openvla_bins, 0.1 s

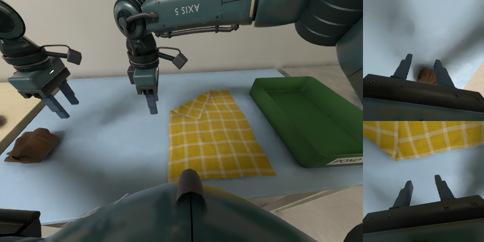R -83 -53 405, 1 68 73, 9 73 -68, 50. L -329 -40 387, -1 69 73, 9 72 -68, 50. Base. Head 3 47. Camera 1178, 0 -68 -73

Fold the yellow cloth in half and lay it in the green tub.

128 128 128 128 128 128 116 128 128 128 128 128 128 116 131 114 128 128 128
